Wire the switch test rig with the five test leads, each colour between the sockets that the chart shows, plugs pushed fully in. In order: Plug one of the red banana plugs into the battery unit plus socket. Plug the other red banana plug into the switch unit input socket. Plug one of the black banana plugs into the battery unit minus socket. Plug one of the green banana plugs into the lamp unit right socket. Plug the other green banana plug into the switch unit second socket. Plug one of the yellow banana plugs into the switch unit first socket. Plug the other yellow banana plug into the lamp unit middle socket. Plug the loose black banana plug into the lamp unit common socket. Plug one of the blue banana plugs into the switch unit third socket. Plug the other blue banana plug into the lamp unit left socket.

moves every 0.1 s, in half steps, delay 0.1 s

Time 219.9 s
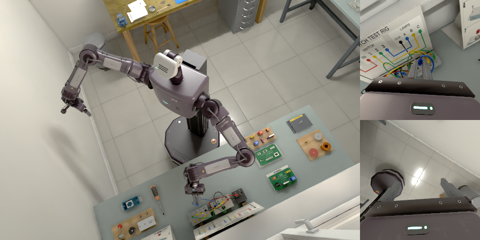C567 R302883434500600500416500554110e359767464 L496895280517561423404527500011e559824335

L515536469488452531500e482562516
L515556479493466515500e478548511
L507558488497482507500e483520499
L504554495e488498493
L501540498e494494492
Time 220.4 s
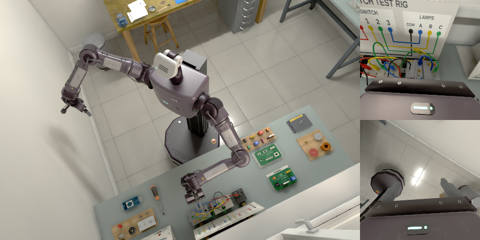C567 R302883434500600500416500554110e359767464 L499907273532559426408501460011e554836338

L502530501
L503514500
hold
hold
hold
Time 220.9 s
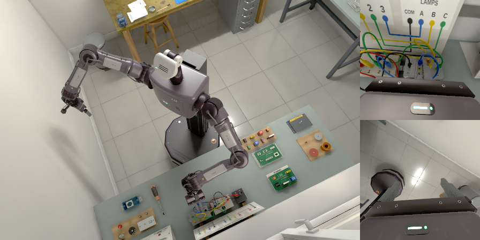C567 R302883435500600500416500554110e359767464 L499914272532559426408500461011e553835337

L502504501502502501500
L501510498504502501500
L501510498
L502510501
L502508501
L502508501
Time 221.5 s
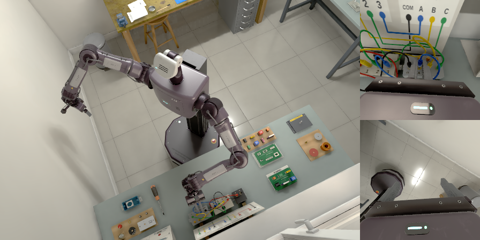C567 R302883435500600500416500554110e359767464 L499916272531561427408501461011e553836336

L502510501
L504512501
L503508500
hold
hold
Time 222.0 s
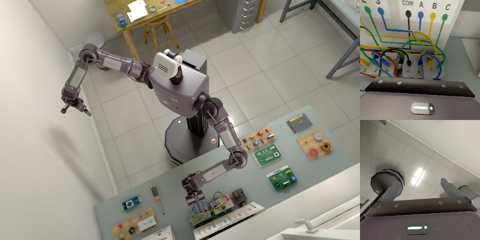C567 R302883435500600500416500554110e359767464 L499918272531560427408500461011e552836336

L503512503499500502500
L503518503496500499500
L502522501
L502526501
L503528500
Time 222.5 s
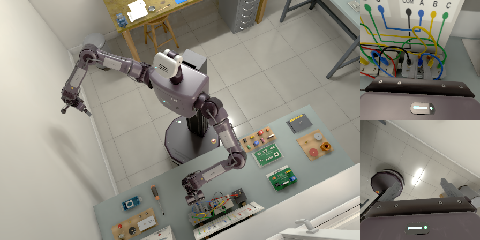C567 R302883435500600500416500553110e359767463 L499919272532558425408500461011e550836335

L503528500
hold
L503518500
L503512500
L502504501
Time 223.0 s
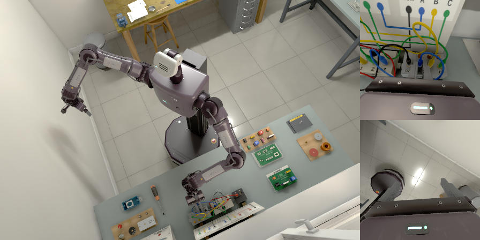C567 R302883435500600500416500554110e358767463 L499921272532557425408500461011e549836335

L502500501
L502498501
L502496501
hold
hold
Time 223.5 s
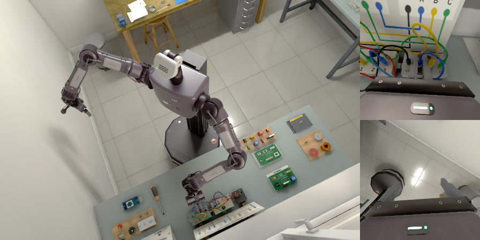C567 R302883434500600500416500554110e359767463 L499921272531559426408501461011e550836335

L502496501500500500510
L502496501500500500508
hold
hold
hold
hold
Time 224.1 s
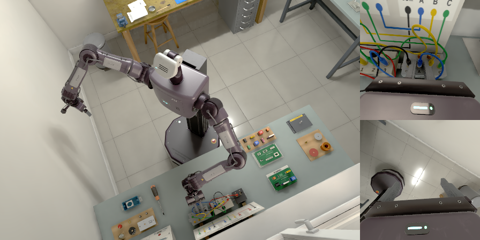C567 R302883435500600500416500554110e359767464 L499920272531559426408501461019e551836336

L498496512
L491484526
L483468546
L475452562
L468440577500500500540
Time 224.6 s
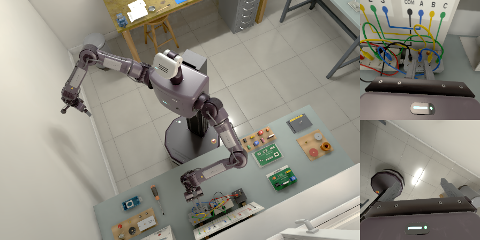C567 R302883434500600500416500554110e359767464 L496916279531559426408501462019e552838337

L464428589500500500540
L465424590500500500540
L469426583498498499540
L477438566498498499533
L483458546
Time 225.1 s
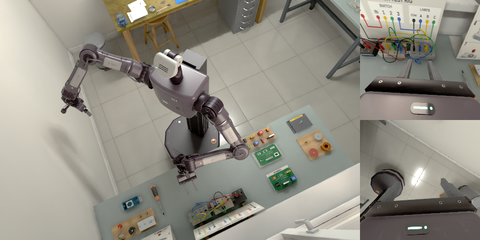C567 R302883435500600500416500554110e359767464 L487896302531559426408500462048e556852352

L491476526
L497490510
L500498503
hold
hold
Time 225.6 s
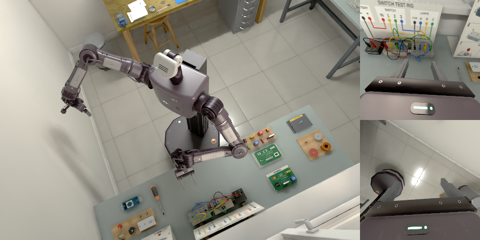C567 R302883434500600500416500554110e359767463 L485892306531559426408501462060e555856355

hold
hold
hold
hold
hold
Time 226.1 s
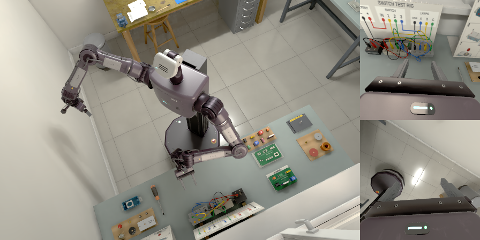C567 R302883435500600500416500554110e359767463 L485892306531559426408501461060e555855355

hold
hold
hold
hold
hold
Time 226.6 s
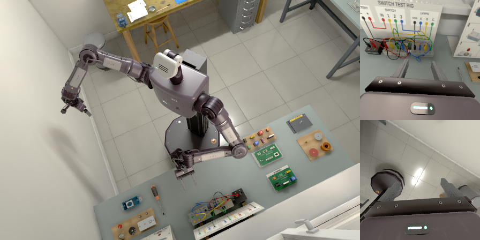C567 R302883435500600500416500554110e359767463 L485892306531559426408501461060e555855355

done
